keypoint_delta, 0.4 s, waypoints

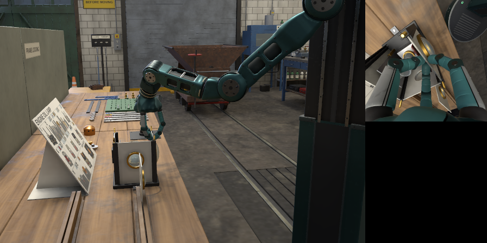R -117 356 1268, 8 100 0, 60 -5 -80, 5, tips 0 -11 150, 11 6 152, -8 5 150. Base. Camera 517, 0 23 97, 100 1 0

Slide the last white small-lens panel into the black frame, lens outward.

R500490495488501517512499487t500489502i508504501m489506502 B500500500
